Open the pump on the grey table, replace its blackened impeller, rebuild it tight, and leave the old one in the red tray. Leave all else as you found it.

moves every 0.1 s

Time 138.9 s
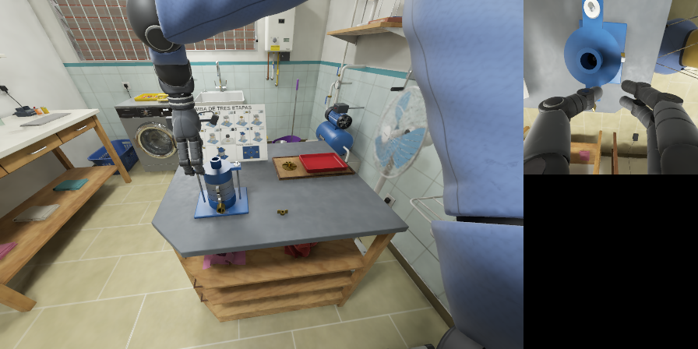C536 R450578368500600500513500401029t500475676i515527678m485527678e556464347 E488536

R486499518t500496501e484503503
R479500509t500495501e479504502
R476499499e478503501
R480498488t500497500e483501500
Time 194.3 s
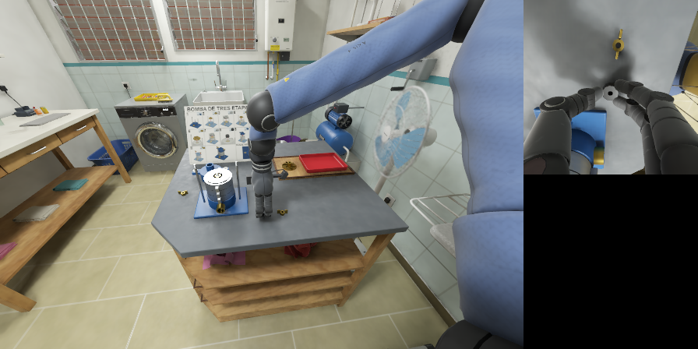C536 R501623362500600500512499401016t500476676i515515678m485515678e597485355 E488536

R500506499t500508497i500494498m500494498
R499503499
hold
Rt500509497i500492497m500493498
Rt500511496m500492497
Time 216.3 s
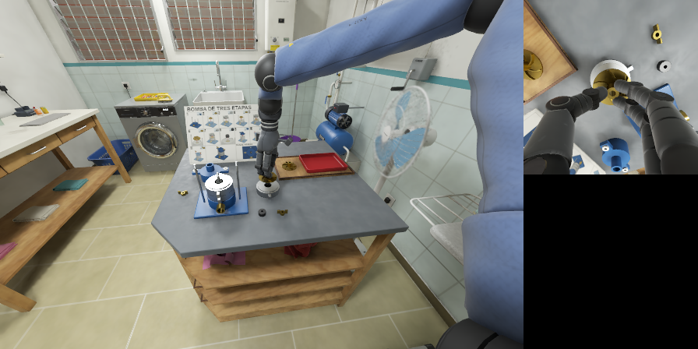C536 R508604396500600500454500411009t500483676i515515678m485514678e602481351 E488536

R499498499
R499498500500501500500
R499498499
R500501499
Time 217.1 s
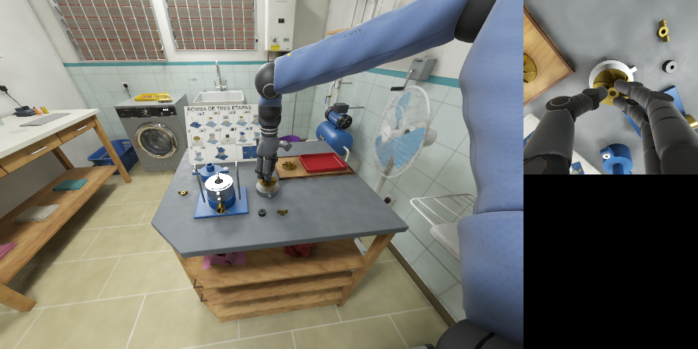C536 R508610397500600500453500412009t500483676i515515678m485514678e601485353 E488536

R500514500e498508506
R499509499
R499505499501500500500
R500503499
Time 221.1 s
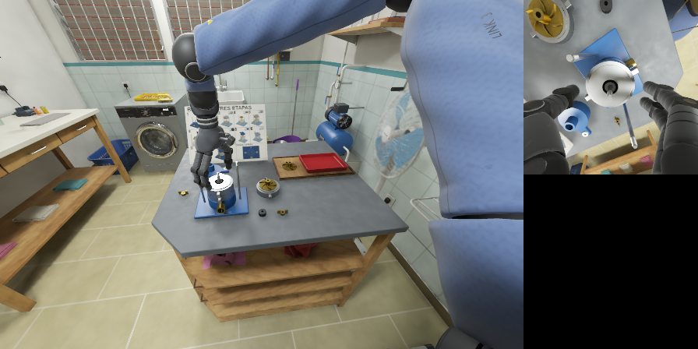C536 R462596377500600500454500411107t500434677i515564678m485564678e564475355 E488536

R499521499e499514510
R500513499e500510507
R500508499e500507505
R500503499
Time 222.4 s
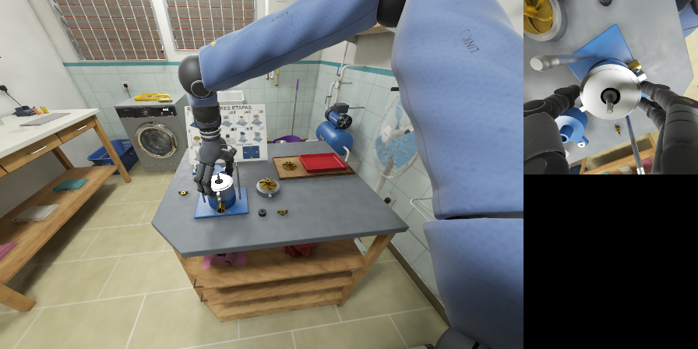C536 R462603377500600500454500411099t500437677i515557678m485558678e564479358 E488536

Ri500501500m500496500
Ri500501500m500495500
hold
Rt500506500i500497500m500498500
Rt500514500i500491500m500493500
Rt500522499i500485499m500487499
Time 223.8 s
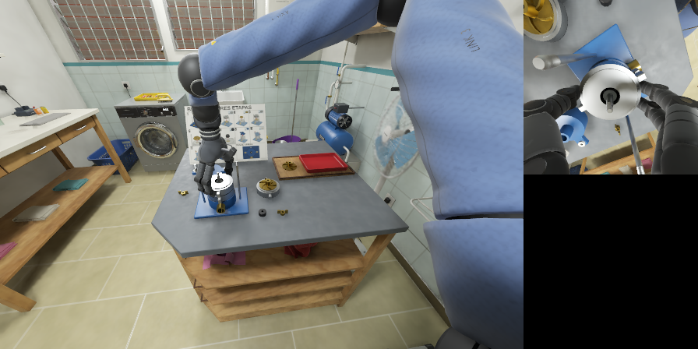C536 R462602376500600500454500411092t500440676i515555678m485554678e564478357 E488536

R499476499
R499466499
R499457498e503480484
R499453498e502477481
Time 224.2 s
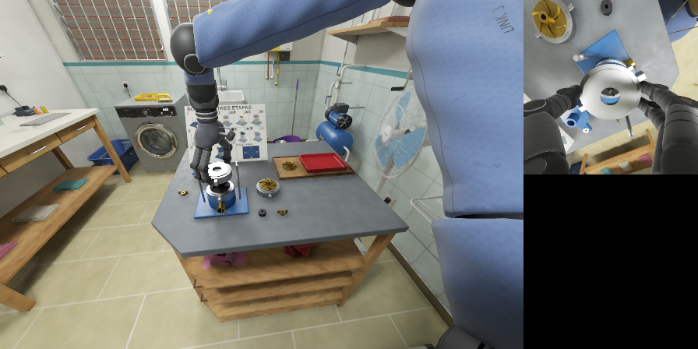C536 R462587376500600500454500411092t500440676i515555678m485554678e566472352 E488536

R499456499e501480483
R499465499e500486487
R499477499e499491492
R499485499e498495496
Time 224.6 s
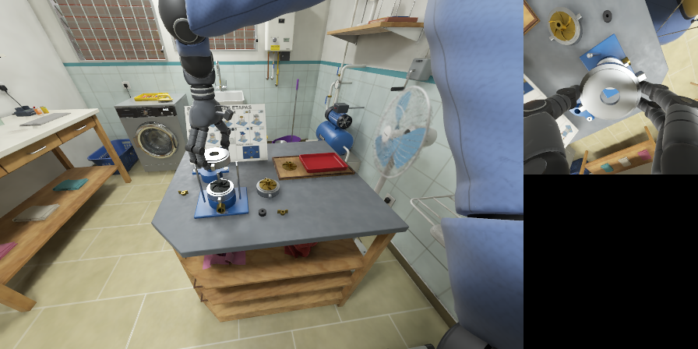C536 R462574377500600500454500411091t500440676i515555678m485554678e567465346 E488536

R499493499e498498499
R499497499
hold
hold
R502498504
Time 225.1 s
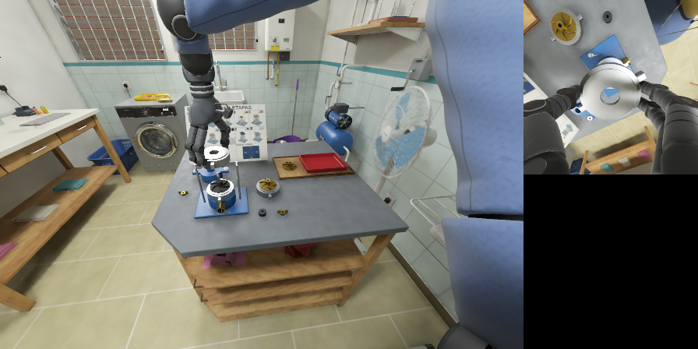C536 R462573377500600500454500411091t500440676i515555678m485554678e566464345 E488536

R506497512
R513498524
R518499535
R522504541e506508506
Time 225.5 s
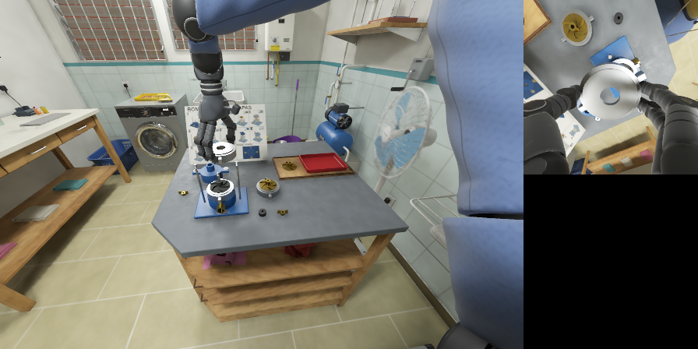C536 R467573387500600500454500411091t500441676i515555678m485554678e569465347 E488536

R523510544e505510508
R522519542e504515512
R520527539e503519515
R518534534e502522518
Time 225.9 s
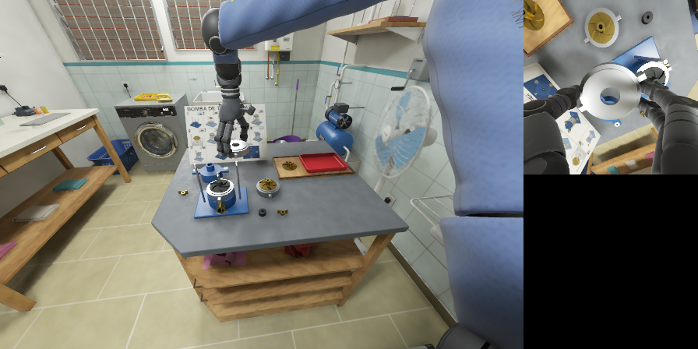C536 R477582406500600499454499411091t500441676i515555678m485554678e571471351 E488536

R516538531e502524519
R514541527e502526519
R513544524501501500500e501528520
R511544523e500529519
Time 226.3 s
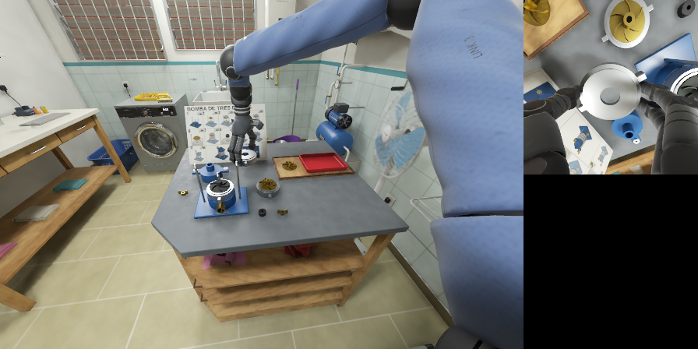C536 R484600418500600499454499411091t500441676i515555678m485554678e572481359 E488536

R511543521e504536522
R509538517e508540522
R506532512
R503523506
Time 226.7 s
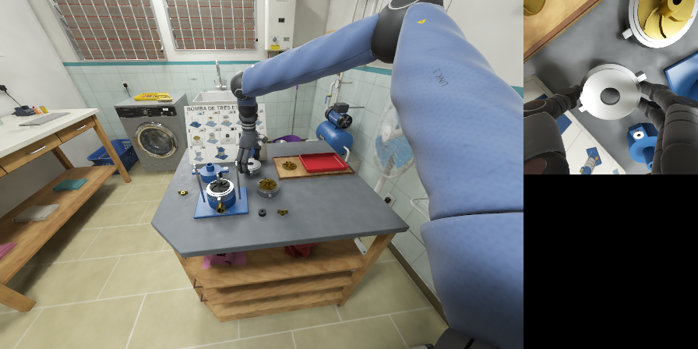C536 R488618426500600499453499411091t500441676i515555678m485554678e574495366 E488536

R500514501
R499509498
R499506498
R499503499
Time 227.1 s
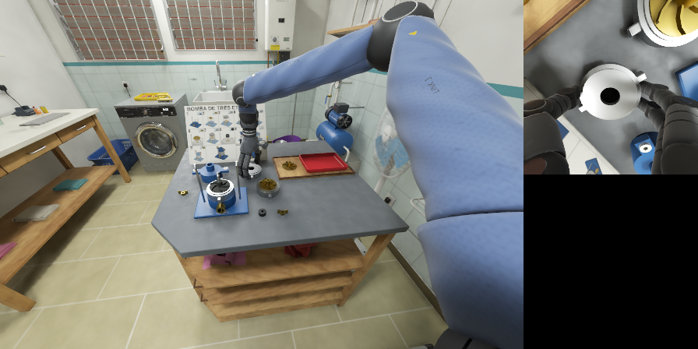C536 R488624427500600500454500411091t500441676i515555678m485554678e574498368 E488536

hold
hold
R500500499
R500501499
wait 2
Rt500511500i500491500m500491500
R499500499t500499500i500499500m500499500
R499499499t500498500i500501500m500501500
R500497499t500498500i500503500m500503500
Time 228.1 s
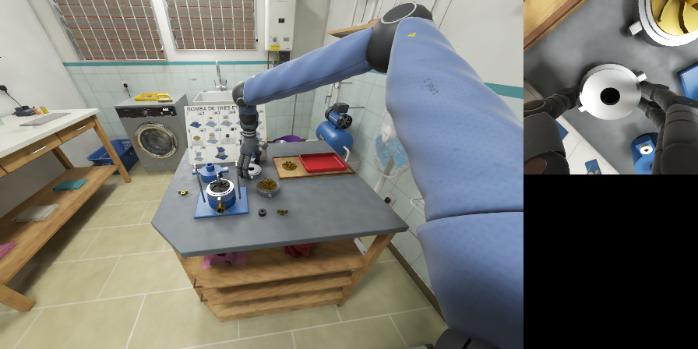C536 R488624427500600500453500411095t500439676i515556678m485556678e574499368 E488536

R500491499t500497500i500504500m500504500
R499484498t500493500i500508500m500509500
R498472496t500495500
R496462493t500498500m500505500e498480490
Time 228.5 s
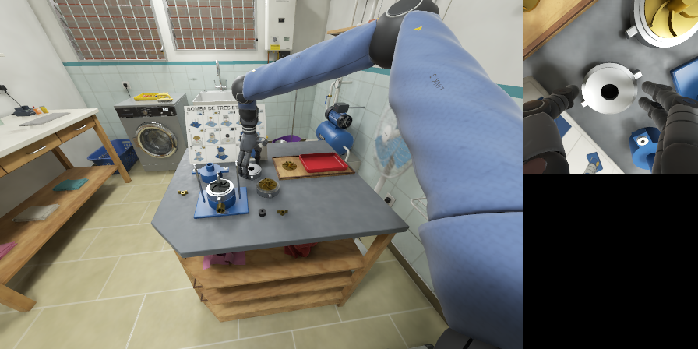C536 R488618426500600500453500411108t500433676i515563678m485563678e575496366 E488536

R493454488
R490452482
R489453480
R489454478e495476485
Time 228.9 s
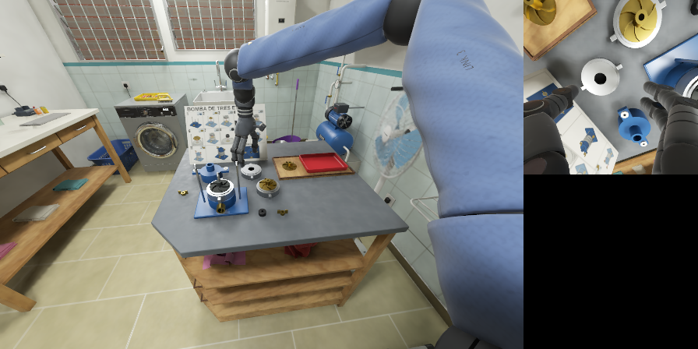C536 R485598420500600500453500411108t500434676i515565678m485565678e575485360 E488536

R487455475e493475484
R485458471
R482463467
R480469463e490476483
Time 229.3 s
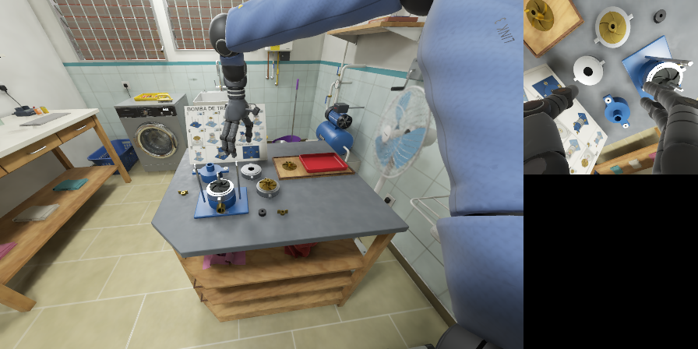C536 R479580408500600501453500412108t500434676i515565678m485565678e573474353 E488536

R477478459e487473480
R476486455e489482486
R476493455e492493495
R478497457e493498499
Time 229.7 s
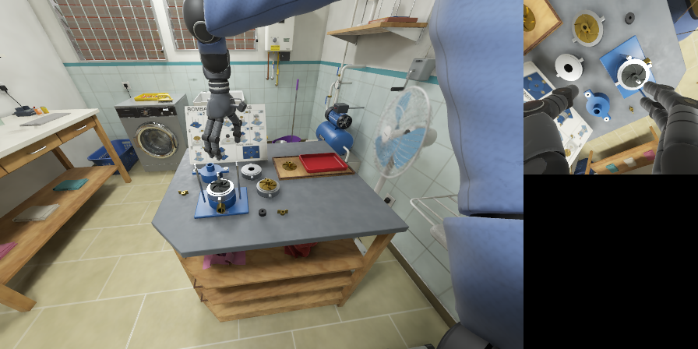C536 R469574390500600501453501412108t500434676i515565678m485565678e569465347 E488536

R481500463e494500501
R485502471
R491504482
R495506492
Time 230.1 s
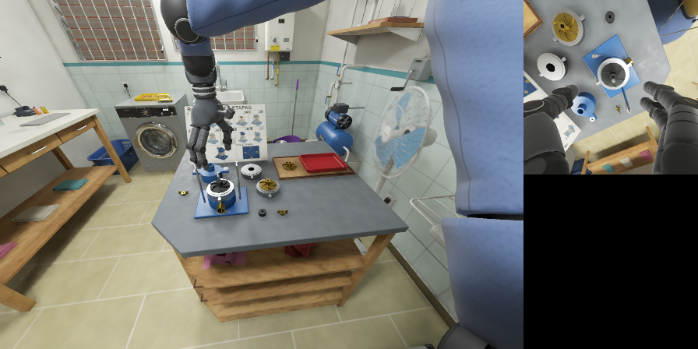C536 R463575378500600501453501412108t500434676i515565678m485565678e567465346 E488536

R498505497
hold
hold
hold
hold
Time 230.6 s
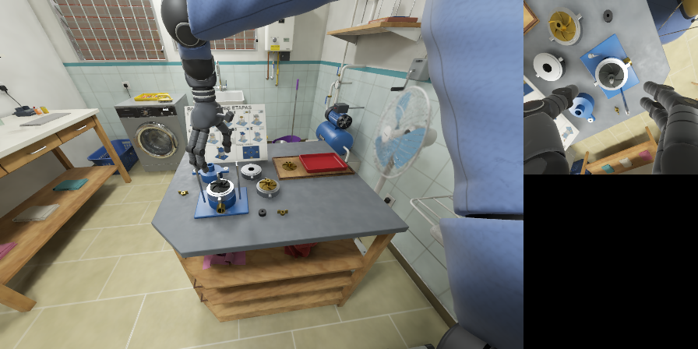C536 R462576378500600500453500412108t500434676i515565678m485565678e567466347 E488536

hold
hold
R499503499t500512500i500491500m500492500
R499508499t500515500i500488500m500488500
R499513499500499500500i500488500m500488500
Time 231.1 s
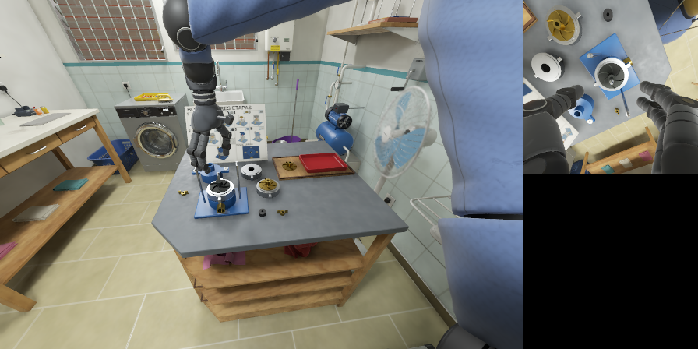C536 R462579378500600500454500411088t500445676i515556678m485556678e566467348 E488536

R500514499t500505500i500488500m500488500
R500514499t500502500i500488500m500488500
R499514499t500502500i500488500m500488500
R499514499t500509500i500488500m500488500e497507506
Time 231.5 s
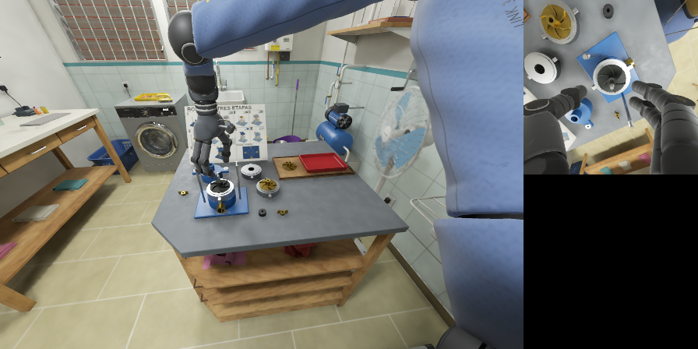C536 R462586378500600500454500411071t500449676i515543678m485543678e566470351 E488536

R499514499t500512500i500488500m500488500
R499514498t500512500i500488500m500488500
R500514498t500512500i500488500m500488500
R500514499t500512500i500495500m500495500
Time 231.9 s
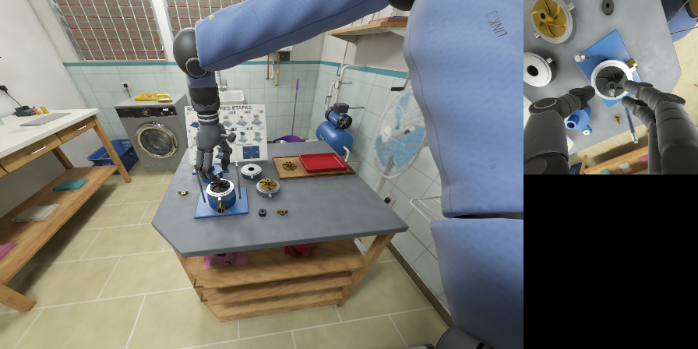C536 R462593378500600500454500411042t500464677i515529678m485529678e566473354 E488536

R499514499t500511500i500495500m500495500
R499514499t500504499i500495499m500495499
R499513499t500502500i500498500m500498500
R499510499t500505499i500497499m500497499
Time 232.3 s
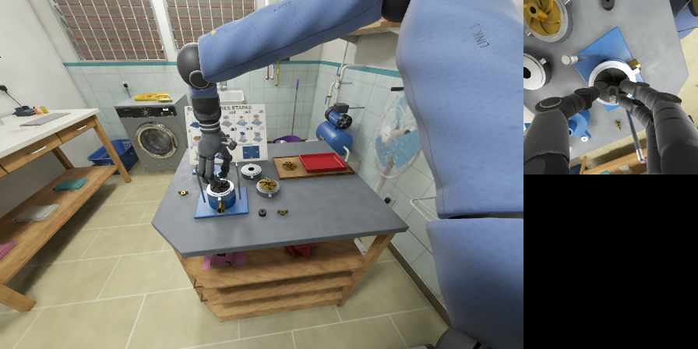C536 R462599378500600500454500411031t500471676i515525678m485525678e565477356 E488536

R499507499t500511497i500493498m500493498e498504502
R499504499t500501500i500499500m500499500
Ri500503501m500503501
Rt500495502
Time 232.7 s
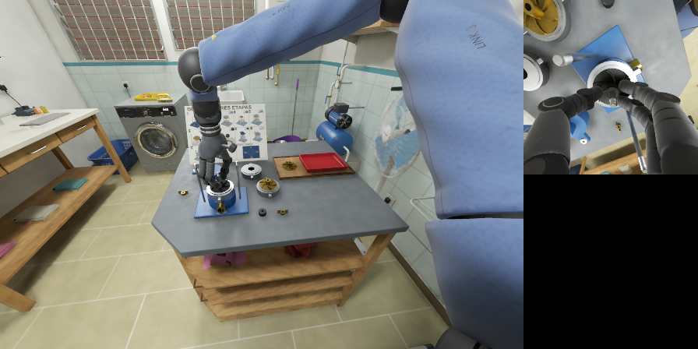C536 R462600378500600500454500411027t500474676i515524678m485524678e564477357 E488536

hold
Rt500503500i500496500m500496500
Rt500504500
Rt500504500m500495500
Rt500504500i500495500m500495500
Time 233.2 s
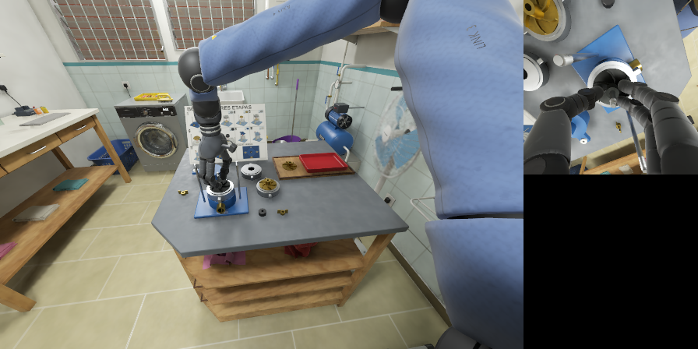C536 R462600378500600500454500411022t500477676i515521678m485521678e565477357 E488536

Rt500504500i500496500m500495500
Rt500504500i500496500m500495500
Rt500504500i500495500m500495500
Rt500504500i500499500m500495500
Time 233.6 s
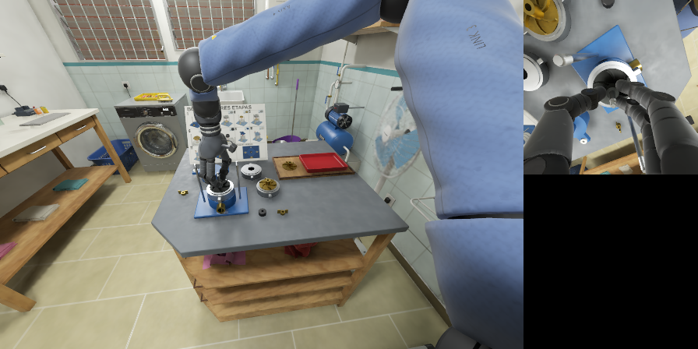C536 R462600378500600500454500411012t500482676i515517678m485515678e565477357 E488536

Rt500499500m500499500
Rt500503499i500497499m500498499
Rt500506498i500494498m500495498
Rt500506498
Rt500506498m500495498
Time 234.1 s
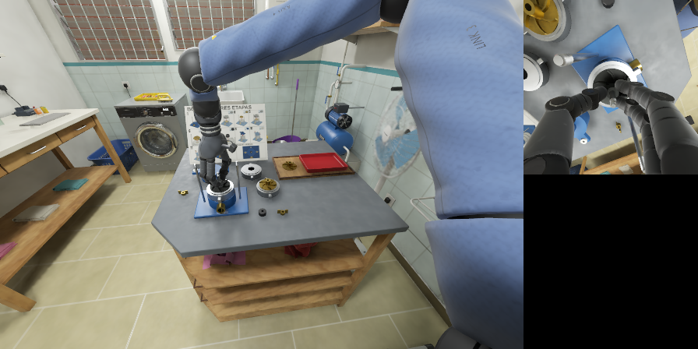C536 R462600378500600500454500411010t500483676i515516678m485514678e565477357 E488536

Rt500506498m500495498
hold
hold
R500494498
R500488498
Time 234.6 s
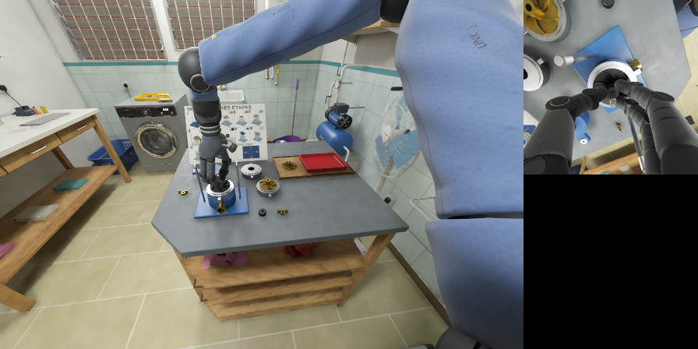C536 R462600378500600500454500411009t500483676i515516678m485514678e565477356 E488536

R499477499
R499468499
R499459498t500507497i500495498m500494498e502480485
R499454498t500506498e501477482
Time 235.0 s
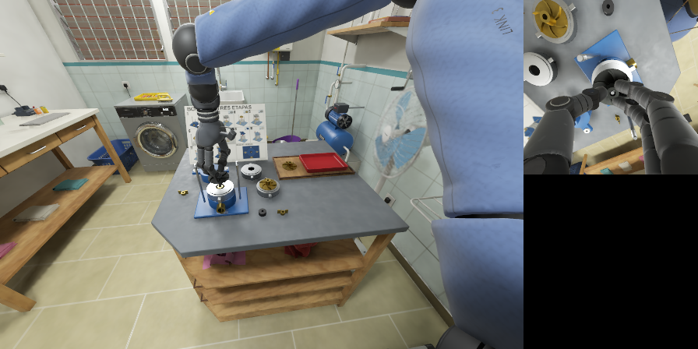C536 R462588377500600500454500411009t500483676i515515678m485514678e566471352 E488536

R499457499t500507497i500494498
R499466499t500508497m500493497
R499477500i500493498
R499486499
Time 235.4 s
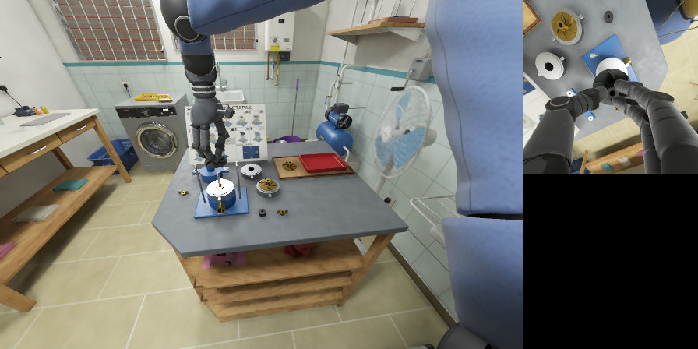C536 R462573378500600500454500411009t500483676i515515678m485514678e567464346 E488536

R499493499i500494498
hold
R499498498
hold
hold
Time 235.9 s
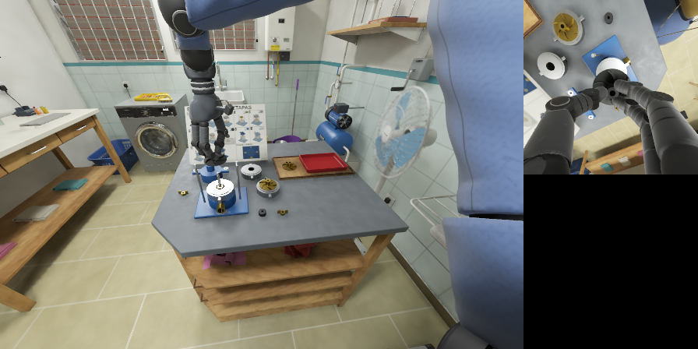C536 R462572378500600500454500411009t500483676i515515678m485514678e567464345 E488536

hold
R504498502
R511498507
R523498513e516501498
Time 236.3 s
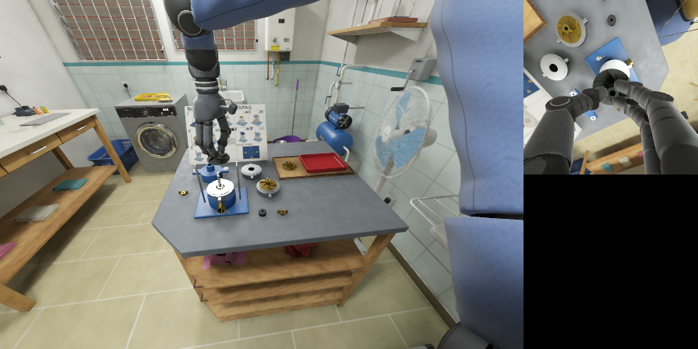C536 R466572380500600500454500411009t500483676i515515678m485514678e569464345 E488536

R533498519e524501497
R540498523e529503498
R543500526e529505499
R543504526e528507499
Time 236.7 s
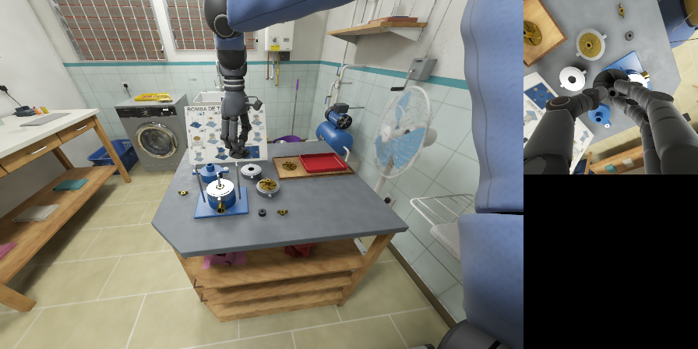C536 R484572391499600499454499411009t500483676i515515678m485514678e581465344 E488536

R543507525501500499500
R543509525
R542511525
R542512525e523511501
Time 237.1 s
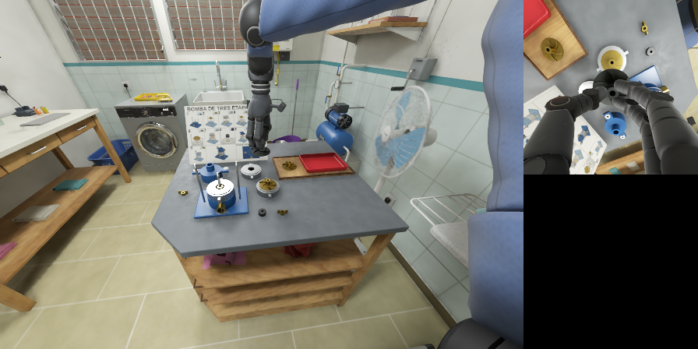C536 R503577402500600500454500411009t500483676i515515678m485514678e593469344 E488536

R542513525e522510500
R542512525e521511501
R542512525e520512502
R542512525e519512502
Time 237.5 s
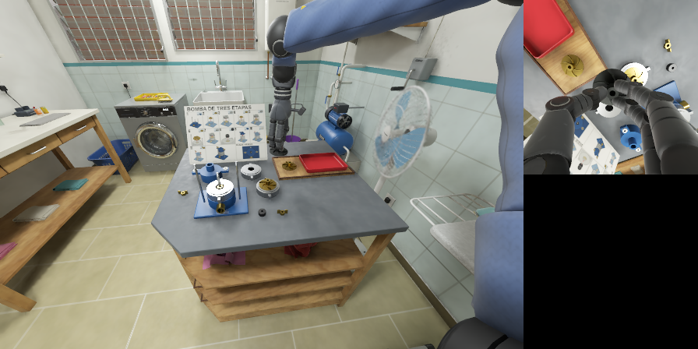C536 R521583414500600500454500411009t500483676i515515678m485514678e603473343 E488536

R542512525e518512502
R542513525e517513502
R542512526e515513502
R542512525e514513503
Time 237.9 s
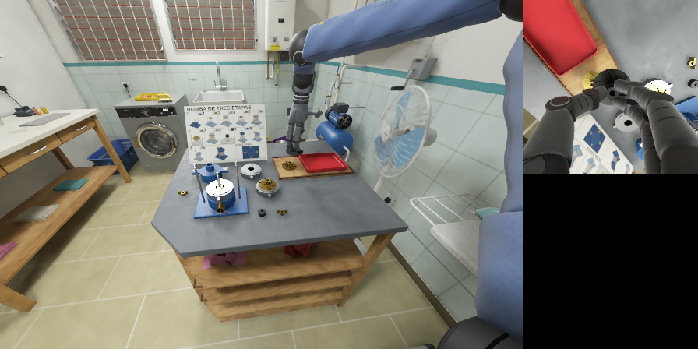C536 R540590425500600500454499411009t500483676i515515678m485514678e611478343 E488536

R542512525e512513503
R543512525e511513504
R542512525e514521508
R541512525e515526510
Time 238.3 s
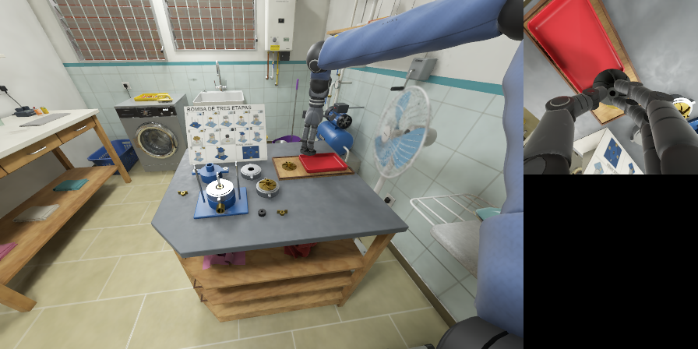C536 R559596437500600499454499411009t500483676i515515678m485514678e617484345 E488536

R540513524
R533510520
R525507514
R514507507
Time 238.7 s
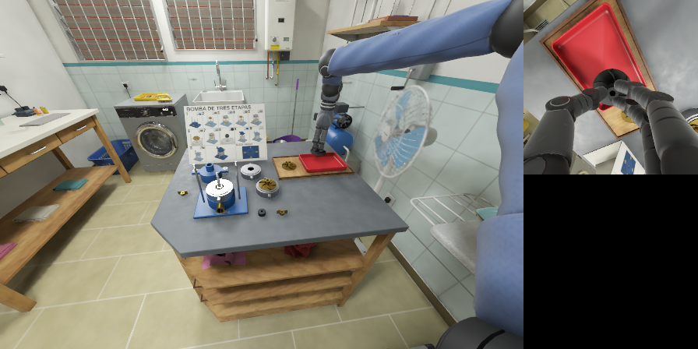C536 R573602444500600499454499411009t500483676i515515678m485514678e621491347 E488536

R505507503
R500503500
hold
hold
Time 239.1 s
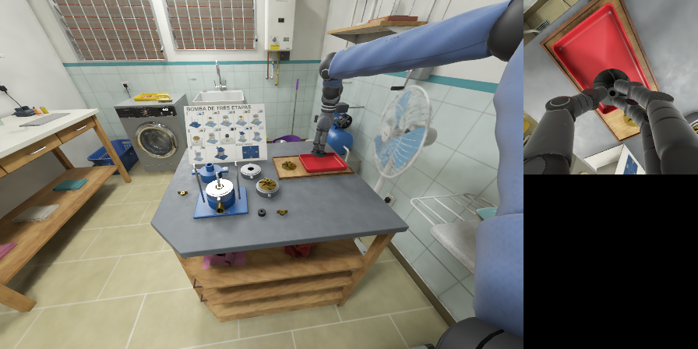C536 R573604445500600500454500411009t500483676i515515678m485514678e621493347 E488536

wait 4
R499497500
hold
hold
hold
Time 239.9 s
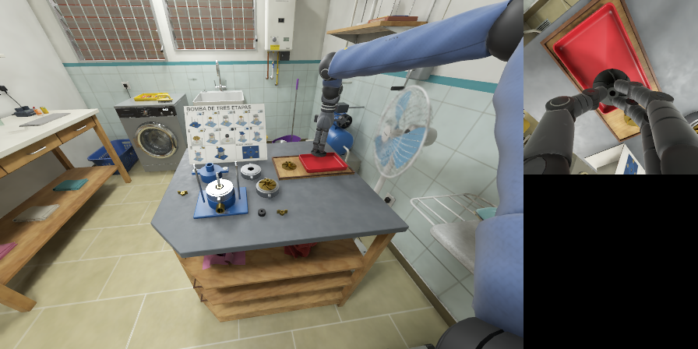C536 R573603445500600500454500411009t500483676i515515678m485514678e621492348 E488536

R500502498
R502507499
R505516500e508520507
R507522500500501500500e512527508
